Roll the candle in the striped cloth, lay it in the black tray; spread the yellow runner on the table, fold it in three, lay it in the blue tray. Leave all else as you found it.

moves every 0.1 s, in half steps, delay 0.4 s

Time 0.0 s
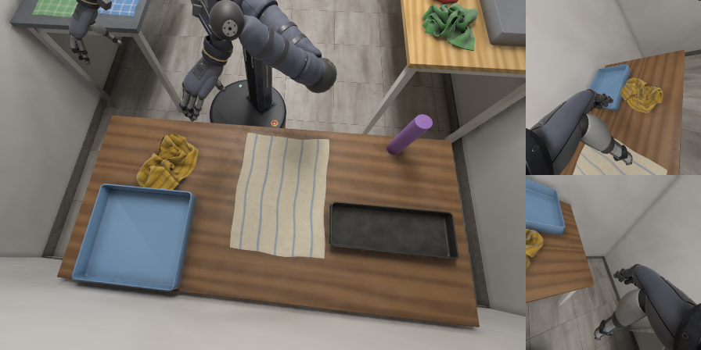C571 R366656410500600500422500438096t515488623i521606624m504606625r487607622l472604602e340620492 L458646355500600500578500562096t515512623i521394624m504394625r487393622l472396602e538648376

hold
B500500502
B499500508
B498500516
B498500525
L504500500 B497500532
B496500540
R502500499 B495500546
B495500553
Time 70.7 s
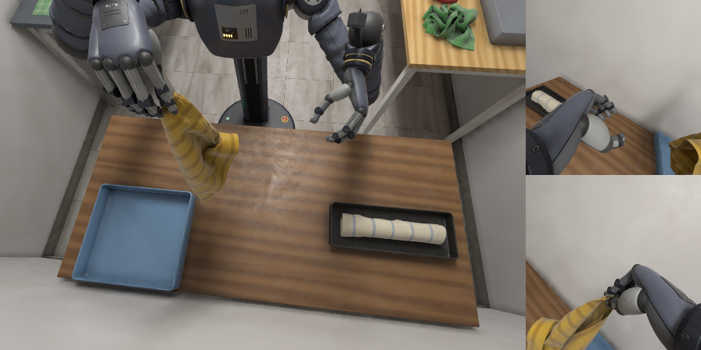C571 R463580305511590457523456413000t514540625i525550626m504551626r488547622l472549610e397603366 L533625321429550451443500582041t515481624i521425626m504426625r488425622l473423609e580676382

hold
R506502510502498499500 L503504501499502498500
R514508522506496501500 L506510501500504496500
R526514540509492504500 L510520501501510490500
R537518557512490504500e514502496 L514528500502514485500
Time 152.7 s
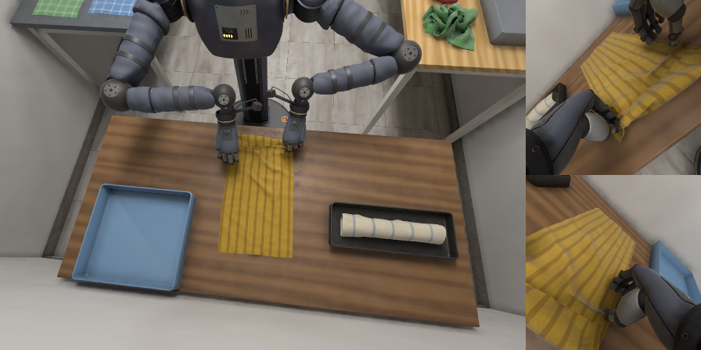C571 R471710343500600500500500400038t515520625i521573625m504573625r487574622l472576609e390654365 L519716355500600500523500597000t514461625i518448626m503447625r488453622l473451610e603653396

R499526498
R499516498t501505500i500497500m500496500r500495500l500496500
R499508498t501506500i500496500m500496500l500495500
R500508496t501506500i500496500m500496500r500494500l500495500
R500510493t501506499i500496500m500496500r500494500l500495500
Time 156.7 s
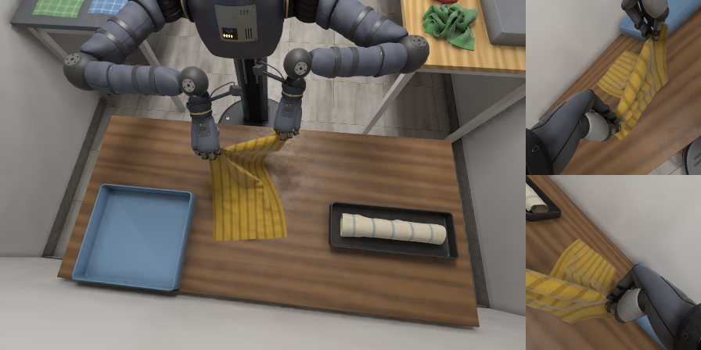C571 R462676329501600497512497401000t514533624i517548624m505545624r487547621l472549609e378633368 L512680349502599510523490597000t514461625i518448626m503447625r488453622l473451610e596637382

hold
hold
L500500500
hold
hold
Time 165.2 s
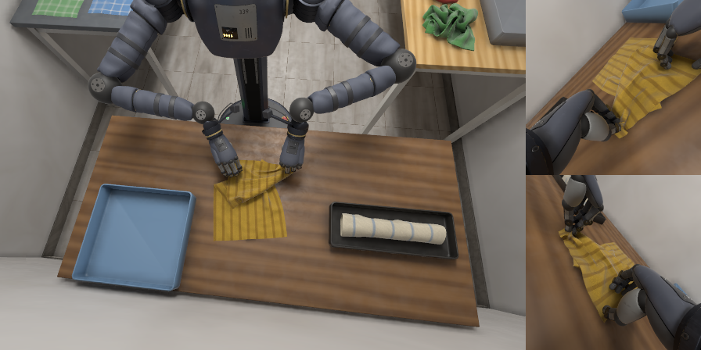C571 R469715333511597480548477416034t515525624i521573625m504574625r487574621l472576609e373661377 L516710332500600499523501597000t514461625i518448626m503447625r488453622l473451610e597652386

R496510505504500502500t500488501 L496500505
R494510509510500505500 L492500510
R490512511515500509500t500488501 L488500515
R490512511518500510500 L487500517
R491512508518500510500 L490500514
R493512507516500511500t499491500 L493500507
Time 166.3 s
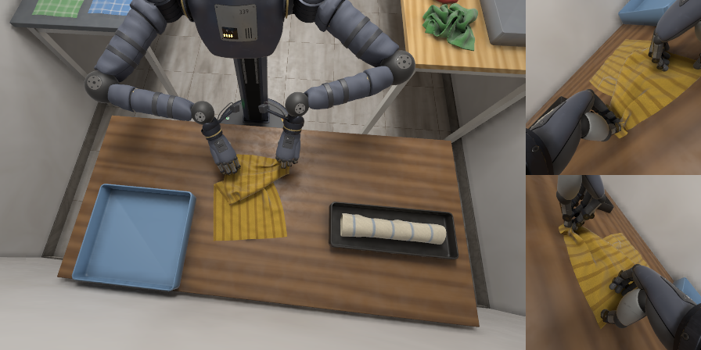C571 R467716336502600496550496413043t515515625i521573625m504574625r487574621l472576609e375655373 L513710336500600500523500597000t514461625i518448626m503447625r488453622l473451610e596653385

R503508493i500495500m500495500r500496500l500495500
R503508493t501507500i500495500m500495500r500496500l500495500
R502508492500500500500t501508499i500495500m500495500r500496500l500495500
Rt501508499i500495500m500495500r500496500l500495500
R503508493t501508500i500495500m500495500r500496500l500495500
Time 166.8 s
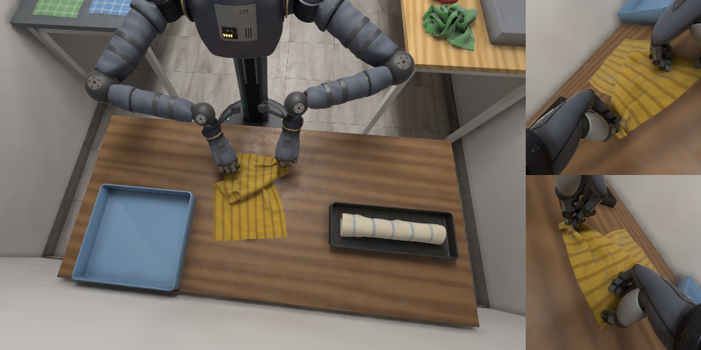C571 R467717336500600499550499413034t514517625i521566625m504567625r487568621l472568609e376654373 L513710337500600500523500597000t514461625i518448626m503447625r488453622l473451610e596653385

R503506493i500495500m500495500r500496500l500495500
R503506493t501506500i500495500m500495500r500496500l500495500
R503508493t500508500i500494500m500495500r500495500l501495500
R503508493t500509500i500494500m500495500r500495500l501495500
R501508494t501504499i500494499m500495500r500495500l500495500
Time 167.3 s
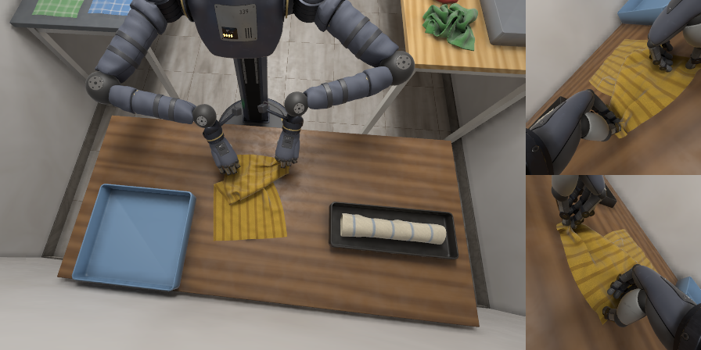C571 R468717334500600499550499413020t514524625i521558626m504559625r487561621l472560609e377654372 L513710337500600500523500597000t514461625i518448626m503447625r488453622l473451610e596653385

R500508493i500494498m500495500r500495500l500495500
Rm500495500r500495500l500496500
R501506497t501509498m500500499r500494500
R499498498t501517496i500496498m500499498 L501498497
R499486498t502523493i499492497m501498498 L503494493
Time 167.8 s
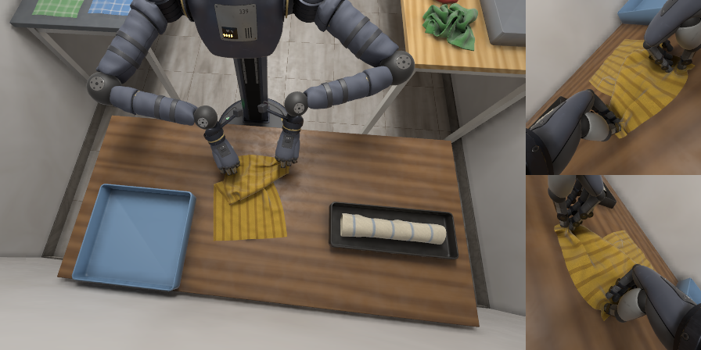C571 R469717333500600499550499413006t514530625i521550625m504551625r487554621l472552609e378654371 L513710337500600500523500597000t514461625i518448626m503447625r488453622l473451610e596653385

R500468496t502520493i499491496 L504490488
R500456496i498489496m500497499 L504486488
R500460496t503518493m500496498 L504488491
R498472497i499488495 L503492493
R499488498 L502496496
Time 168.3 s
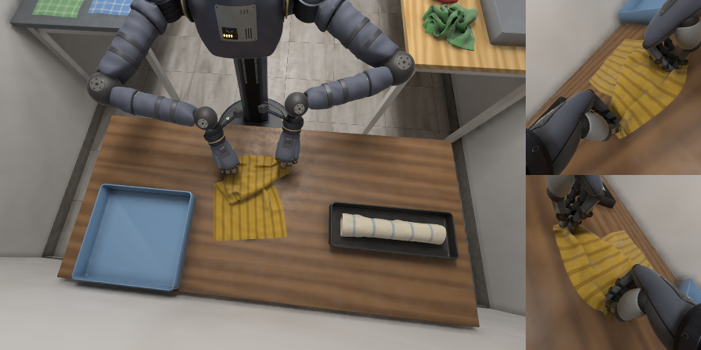C571 R469715332500600499550499413000t514538623i521549625m504549624r487547622l472549609e378652371 L513709336500600500523500597000t514461625i518448626m503447625r488453622l473451610e596652385

Rt503519493m500496498
Rm500495498
Ri498487494
hold
Rt503519493m501494498
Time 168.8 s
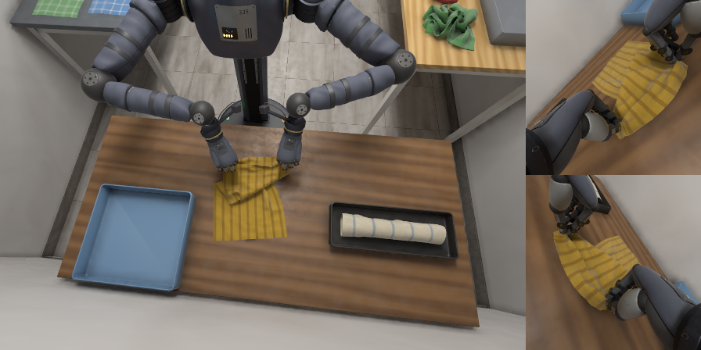C571 R469708331500600499550499413000t515539623i522548625m504548624r487547622l472549609e377649370 L514707334500600500523500597000t514461625i518448626m503447625r488453622l473451610e596651385

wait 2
R499492498499504498500 L500494493498500501500
R497484492497508499500 L499486487496498500500
R495472484494512499500 L499472477494498502500
R494460480492518498500m501494497 L499462465492498503500
R491450475491524496500 L500450455489498502500
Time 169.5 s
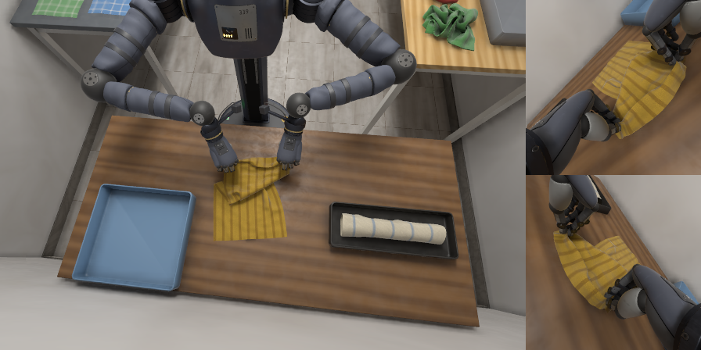C571 R469708331500600499549499413000t515540623i523549625m504548625r487547622l472549609e377649370 L514707333500600500523500597000t514461625i518448626m503447625r488453622l473451610e596651385

R491440470488526496500 L498442449485498502500
R491432463487526494500 L499434446485496502500e493474485
R492428458488522496500 L498428444486498504500
R492422450486518497500 L495422444486498504500
R494416447485514498500 L496416441485498502500
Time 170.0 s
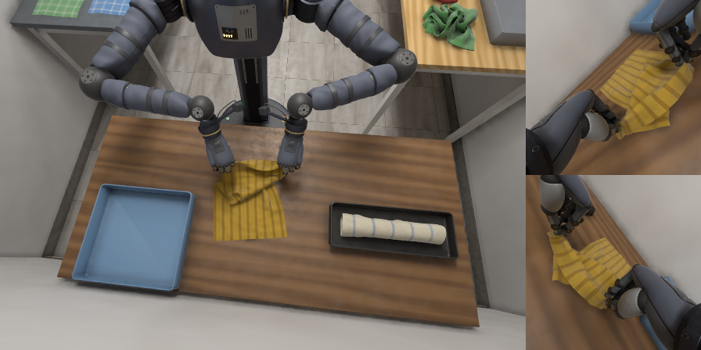C571 R467697326502600492534492406000t515540623i523549625m504548625r487547622l472549609e378645369 L514697324498600492521508597000t514461625i518448626m503447625r488453622l473451610e595648382

R494414442485510498500 L495414439485500502500
R493412440485510498500 L495412439485500502500e483470480
R495410439485510498500 L495410439485500502500e483464480
R495410439485510498500t502519492 L495410439483500504500
R495412439485508498500 L495412439483500504500
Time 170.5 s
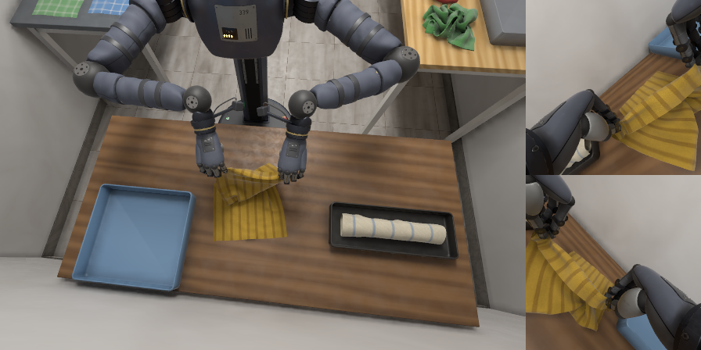C571 R465676312503598479517478404000t515540623i523549625m504547625r487547622l472549609e381636367 L513676308496598479519522596000t514461625i518448626m503447625r488453622l473451610e592641378

R495410439483508496500 L495410439483500504500
R494414438482508497500 L496412438483500504500
R494414438480506498500 L495414437481500503500
R494414435480504498500 L494416435479500504500e467470478
R494416435480504498500 L494416435479500504500
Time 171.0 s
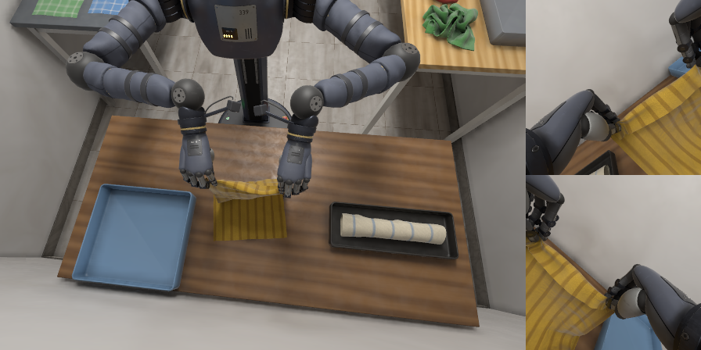C571 R464652295503594465509465407000t515540623i523549625m504547625r487547622l472549609e386626365 L511652291493594465518535592000t514461625i518448626m503447625r488453622l473451610e585633372

R494418435478504500500 L494416435479500504500
R494416435478504500500 L494416435479500504500
R492420436478504500500 L494418435479498504500
R492422436478502500500 L495424437481498503500
R494432438480502498500 L494432438482500505500e453474482
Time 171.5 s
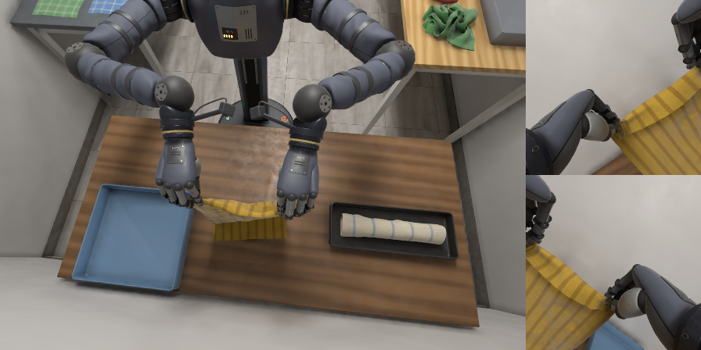C571 R462628277502586449503449414000t515540623i523549625m504547625r487547622l472549609e393618363 L509628272490586450517551584000t515461625i518448626m503447625r488453622l473451610e576626366

R495438439480502498500 L495438439482500505500
R496446441481500500500 L496446441481500503500
R494452442483500499500 L494452442482500502500
R496458448486500500500 L496460448485500502500
R496466457486500500500 L496464457486500504500
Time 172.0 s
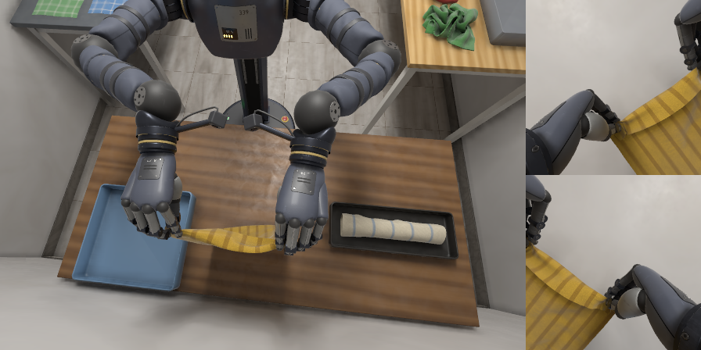C571 R460607259501575434501434425000t515540623i523549625m504547625r487547622l472549609e404612361 L508608254487576436515566574000t515461625i518448626m503448625r488453622l473451610e563619360

R498476471 L498474471490498504500
R498484482493500500500 L498484482494498502500
L500492493
hold
R500500500 L500498500
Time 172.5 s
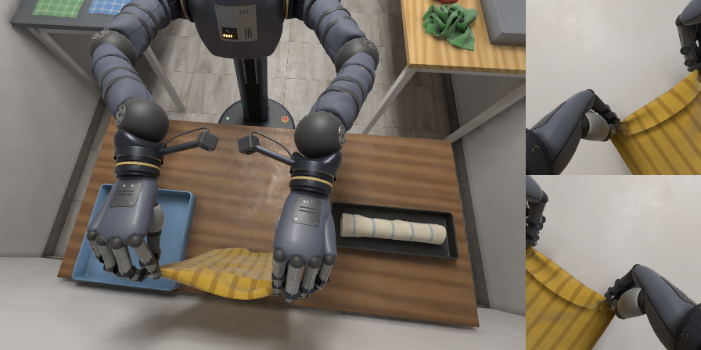C571 R459596244501566425501425434000t515540624i523548625m504547625r487547622l472549609e417610360 L506596240485566426513575564000t515461625i518448626m503448625r488453622l473451610e548615357

hold
hold
hold
hold
hold
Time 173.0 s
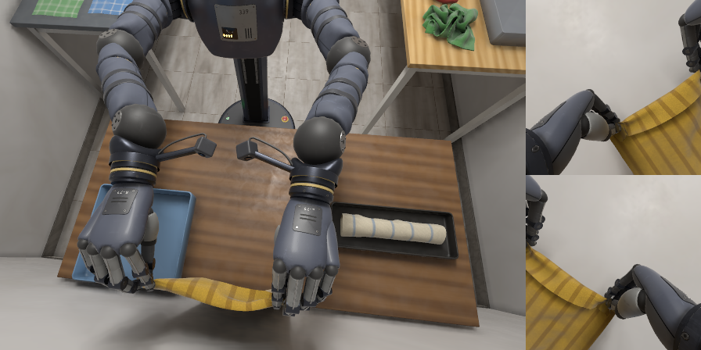C571 R459594243501564423501423436000t515540624i523548625m504547625r487547622l472549609e419610360 L506594238485564425513576563000t515461625i518448626m503448625r488453622l473451610e546614357

L498498501
hold
hold
hold
hold
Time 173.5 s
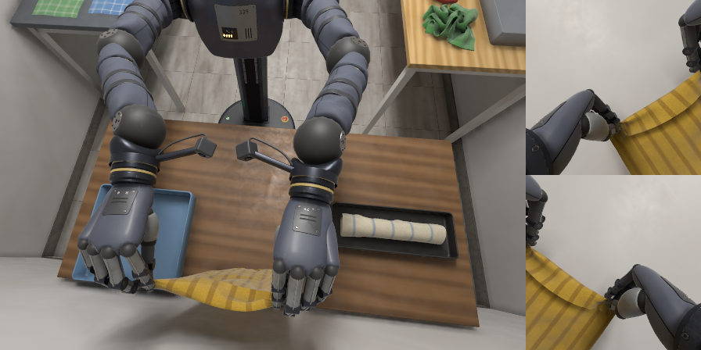C571 R459594243501564423501423436000t515540624i523548625m504547625r487547622l472549609e419610360 L506594238485564425513577563000t515461625i518448626m503448625r488453622l473451610e546614357

hold
hold
hold
hold
hold
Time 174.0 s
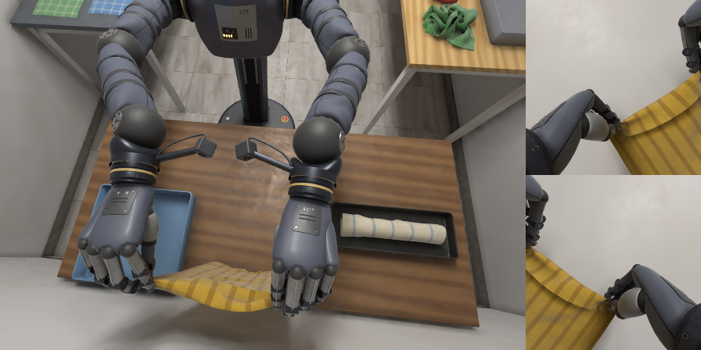C571 R459594243501564423501423436000t515540624i523548625m504547625r487547622l472549609e419610360 L506594238485564425513577563000t515461625i518448626m503448625r488453622l473451610e546614357

hold
hold
hold
hold
hold
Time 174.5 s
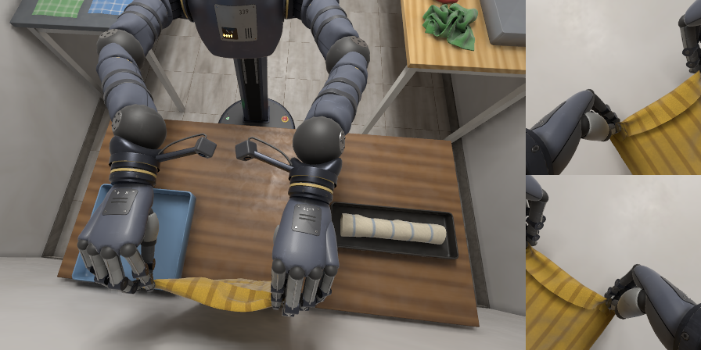C571 R459594243501564423501423436000t515540624i523548625m504547625r487547622l472549609e419610360 L506594238485564425513577563000t515461625i518448626m503448625r488453622l473451610e546614357

hold
hold
hold
hold
hold
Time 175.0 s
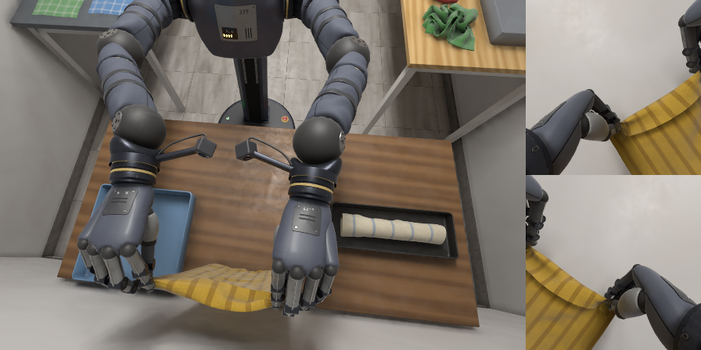C571 R459594243501564423501423436000t515540624i523548625m504547625r487547622l472549609e419610360 L506594238485564425513577563000t515461625i518448626m503448625r488453622l473451610e546614357

hold
hold
hold
hold
hold
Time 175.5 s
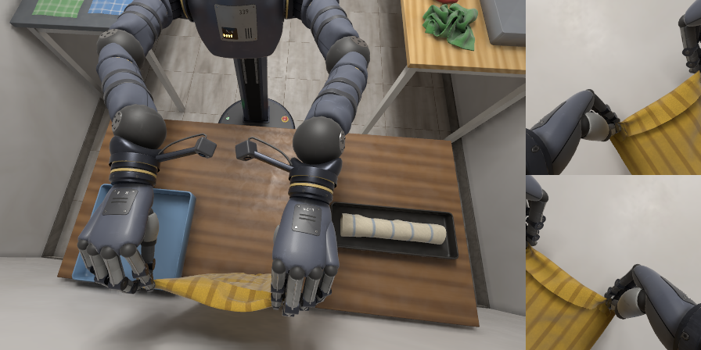C571 R459594243501564423501423436000t515540624i523548625m504547625r487547622l472549609e419610360 L506594238485564425513577563000t515461625i518448626m503448625r488453622l473451610e546614357

hold
hold
hold
hold
hold
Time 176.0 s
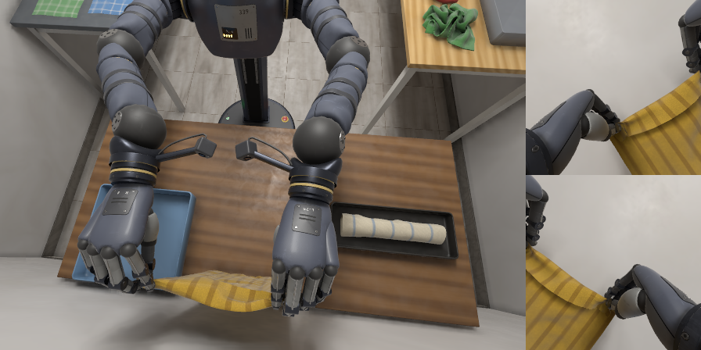C571 R459594243501564423501423436000t515540624i523548625m504547625r487547622l472549609e419610360 L506594238485564425513577563000t515461625i518448626m503448625r488453622l473451610e546614357

hold
hold
hold
hold
hold
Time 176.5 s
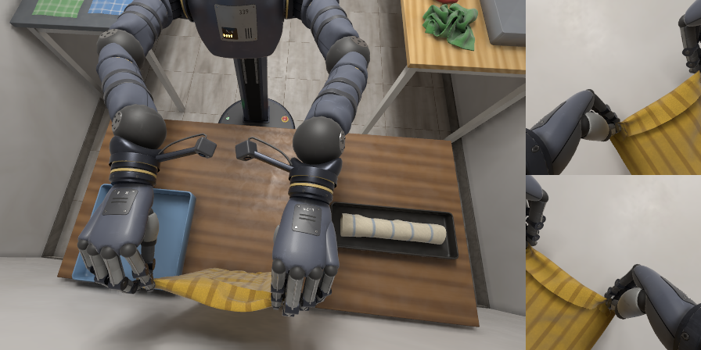C571 R459594243501564423501423436000t515540624i523548625m504547625r487547622l472549609e419610360 L506594238485564425513577563000t515461625i518448626m503448625r488453622l473451610e546614357

hold
hold
hold
hold
hold
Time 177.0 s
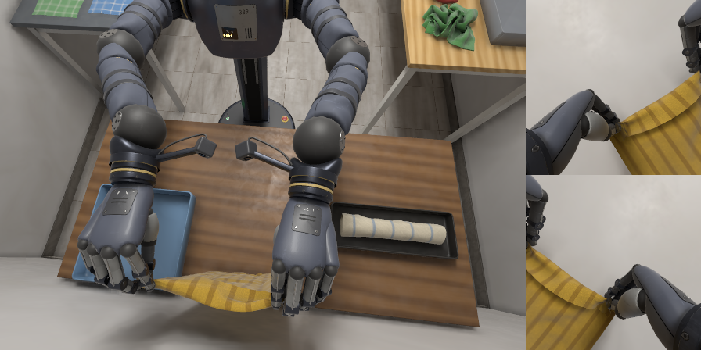C571 R459594243501564423501423436000t515540624i523548625m504547625r487547622l472549609e419610360 L506594238485564425513577563000t515461625i518448626m503448625r488453622l473451610e546614357

hold
R501504502 L501504502
R500510504503500501500 L500512504502500499500
R500522512507500500500 L502524511506500498500
R501530521509500499500 L501534521509500499500
R503536538512500500500 L502540541512500497500
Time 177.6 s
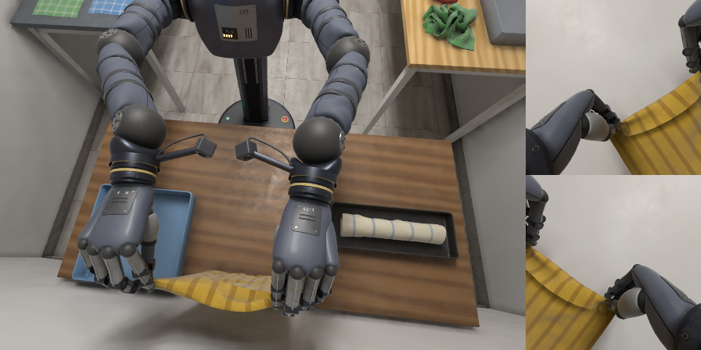C571 R459594243501564423501423436000t515540624i523548625m504547625r487547622l472549609e418610360 L506594238485564425513577563000t515461625i518448626m503448625r488453622l473451610e547614357

R505540561516500499500 L504542562517502496500e570514517
R507542581519500500500 L508544580519502497500e575510521
R509542592522500500500 L509542592521500496500e575510528
R509544596524500501500e450508511 L507546597521500496500
R509548596524500501500 L507548597521500496500
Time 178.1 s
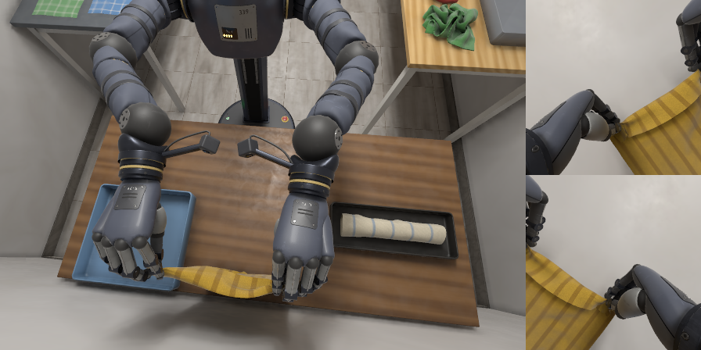C571 R459602249501570429501429430000t515540624i523548625m504547625r487547622l472549609e408612361 L507603245486570430514571569000t515461625i518448626m503448625r488453622l473451610e558618359

R509552596522500500500 L509552596523500495500
R509552596522500500500 L509552596524502497500
R508556594523498502500 L508556594524502497500e549508533
R509560592523498502500 L507560593523502495500e544506531
R511566588524498501500 L507564588523504495500e536512527
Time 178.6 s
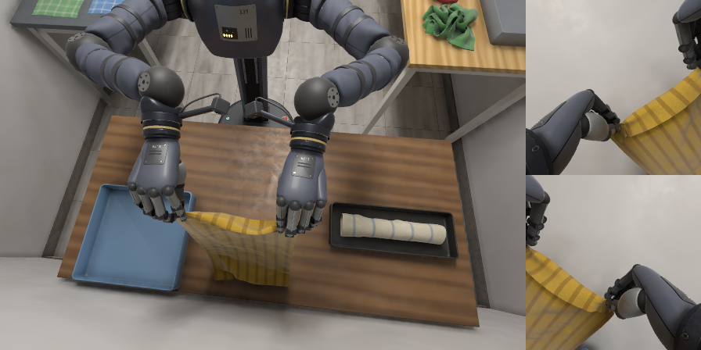C571 R462615275501582443501443418000t515540623i523549625m504547625r487547622l472549609e394614364 L509616270489582444516557580000t515461625i518448626m503448625r488453622l473451610e576622367

R510570583524496501500 L505570582523504495500e536518527
R508574580524494501500 L506574579523506495500e531516526
R507576578524494501500 L507578578523506495500e529514527
R506580577524494501500 L506578577523506495500
R507582574523494502500 L504580573523506495500
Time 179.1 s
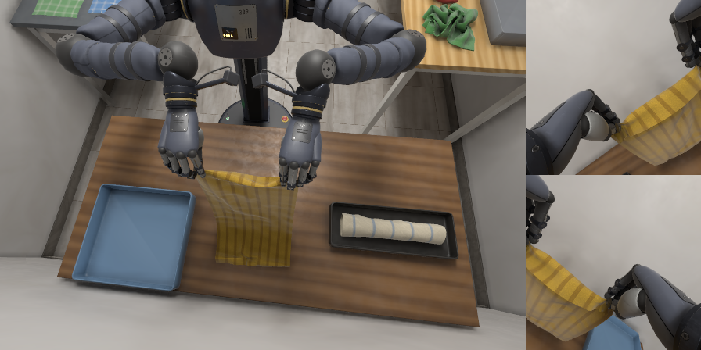C571 R464632300501592460503460408000t515540623i523549625m504547625r487547622l472549609e387618366 L512633296492592461520540590000t514461625i518448626m503447625r488453622l473451610e588626375

R507586571523494502500 L506584569523508495500
R507586567523492502500 L506588565523508495500
R508588564523492502500 L505588563522508493500
R508588564522492500500 L505588563522510493500
R506588562520492502500 L504586562518510495500e517518523
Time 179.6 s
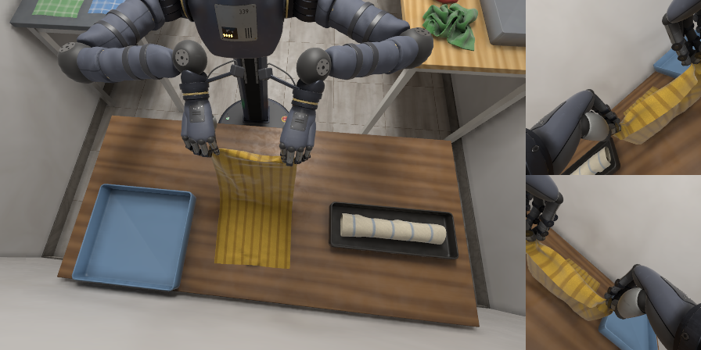C571 R466654322502598480508480402000t515540623i523549625m504547625r487547622l472549609e383626366 L513654317495598481526520595000t514461625i518448626m503447625r488453622l473451610e596632382

R504586559515492502500 L504584559517508496500e517522523
R505582556511492502500 L504578554511508498500e514524522
R504578552507492500500 L506578551506506498500
R504574547504492500500 L504574547504506500500
R505572544503492501500 L503570546503508501500
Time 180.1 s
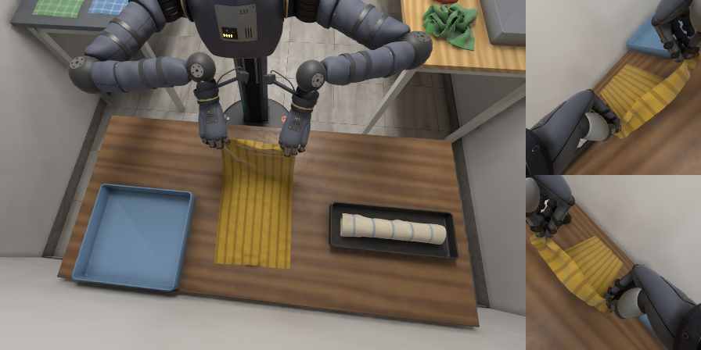C571 R468678340501600500516500401000t515540623i523549625m504548625r487547622l472549609e382637366 L515678335499600499534501594000t514461625i518448626m503447625r488453622l473451610e600638387

R504570540502494499500 L503568538502506499500
R503564531500496500500 L503564531500504500500
R502556518497496499500 L502556518497504499500
R501550509496498500500 L501550509496504500500
R498542501496500500500 L501542502496502500500
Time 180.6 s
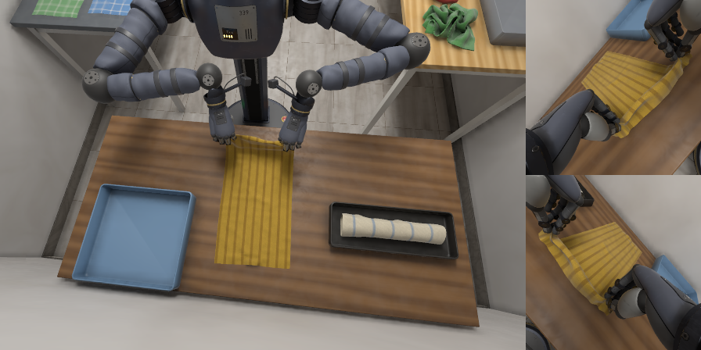C571 R469699353500600505523505403000t515540623i523549625m504548625r487547622l472549609e382649368 L516699349500600505540496591000t514461625i518448626m503447625r488453622l473451610e604646394

R499534498496498500500 L501534497496500500500
R501524497496498500500 L501524497496500500500
R499516498 L499516498
R499508498
hold
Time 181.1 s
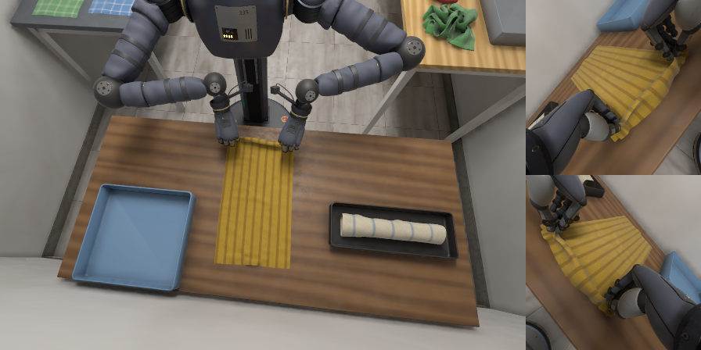C571 R469713357500600502525502403000t515540623i523549625m504548625r487547622l472549609e383657369 L517713352500600502543498590000t514461625i518448626m503447625r488453622l473451610e604652397

hold
hold
R500504500 L500506500
R500512500 L500512500
R501516502 L500516500
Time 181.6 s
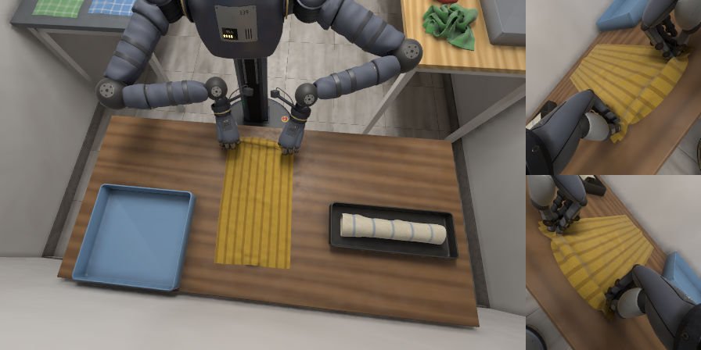C571 R469716356500600500526500403000t515540623i523549625m504548625r487547622l472549609e383658370 L517715351500600500543500590000t514461625i518448626m503447625r488453622l473451610e604653397

R499514503t502518493 L503516501
R499514503t502512495i497492496m500498498r500503500l500503500 L504516502t503483493i502510496m501503498r500497500l499497500
R499514506t501504499i498500499m500504499r500507500l499505500 L505516504t501493497i502503498m501500499r500494500l499494500
R497514507t500491501i499509500m500511500r500511500l500514500 L504516507t501508499i502496498m500491500r500485500l500489500
R495514508t501494502i499508500m501508500r500508500l500507500 L504516510t500503500i501495500m500497501r500493500l500493500
R495514508t501484502i498516500m501514500r500511500l500510500 L504516510t500513500i501487499m500489500r500488500l500488500
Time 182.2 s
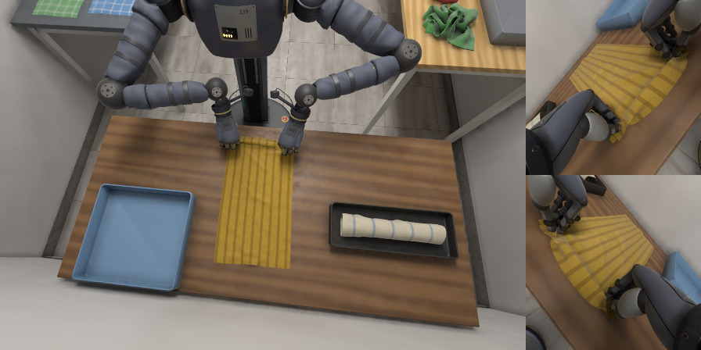C571 R469717356500600500526499403000t515541623i523549625m504548625r487547621l472549609e383659370 L516716351500600499543501590000t514460625i518448626m503447625r488453622l473451610e604654397

R495512508t502486503i498512500m501510501r500505500l501504500 L505514511t500511501i501489500m500496500r500495500l500494500
R495512508t502476503i498518500m500516501r500509500l500508500 L505514511t500518501i501483500m500490500r500491500l500493500
R495512508t501477503r500505500 L505512508t500517502r500495500l500495500
R495512508t501472503i500512500m500514501r500508500l500508500 L504512507t500520501i500484501m500489501r500493500l500492500
R496512509t501472502i501506501m500511501r500506500l500507500 L504512507t500519501i500487501m500489501r500494500l500492500e502496503
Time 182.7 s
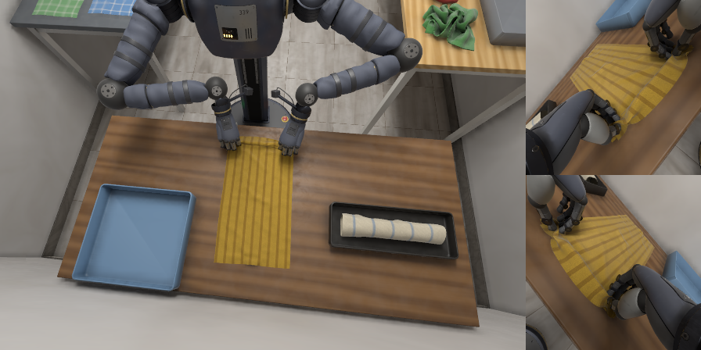C571 R469717358500600500526499403004t515541622i521559624m504561624r487561621l472563609e382659370 L517717352500600499543501590008t515463623i521441624m504438625r488438622l472437610e605654398

R496514509t500473501i501500501m500510500r500506500l500507500 L506512506t500518501m500488501r500494500l500494500e502494503
R496514509t500474500i501499501m500507500r500506500l500506500 L506512506t500516500i500492501m500488501r500494500l500494500
R496514509t499479499m499503500 L506512506
R495514508t498500501i500499500m499500500r500499500l500499500 L507514507t501510499i499494500m500491500r500495500l500494500
R495514510t498519499i500495499m500495500r500498500 L507514507t500496500i499501500m500499500r500501500l500501499
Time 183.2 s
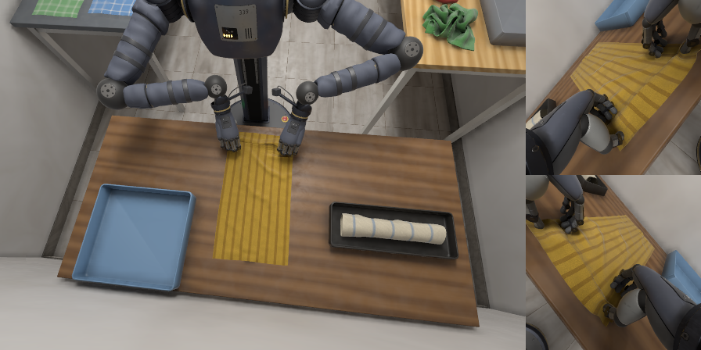C571 R469717359500600500526500403043t517520624i520578625m505579625r487572621l472573609e382659370 L518717354500600500543500590044t515483623i521423624m504427624r488428622l472426610e605652399

R495512508t500531498i500490499m500493500 L506512506t500484500i499508500m500504500
R496504500t500530496i500491499m500493500 L505504504t501476499i500514500m500508500
R498494497t501515498i500496500m500496500r500499500l501499500 L504492500t501476498i500513499m500508500
R500472496t500502500i500497500m500496500r500495500l501495500 L502472496t501488499m500506500r500503500l500503500
R500454493497502499500m500496500r500494500l500494500 L500454493500498500500t500497500i500504500m500505500r500507500l500506500
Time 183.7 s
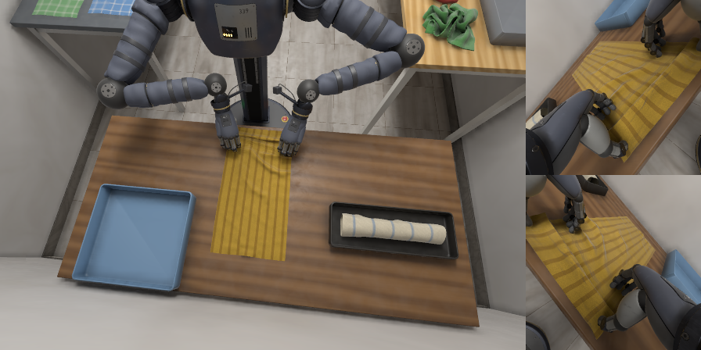C571 R468717362500600500526500403049t516513624i521574625m504580625r487574621l472576609e382660371 L518717356500600499543501590061t515492623i521416625m504417624r488423622l473422609e606652400

R498454478500506500500t499495501i500501500m500498500r500497500l500498500 L499456479500494500500t499513502i500495501m500498501r500499500l500498500
R498468456500510500500t499490502i500506501m500501501r500503500l500504500 L498468459500488500500m500497501
R499484432500512500500t499487502i500508501m500503501r500507500l500507500 L497482436500484500500
R499494417500514500500 L497494424500480500500
R498498418502516499500i500503500 L497498424500480500500e471502454
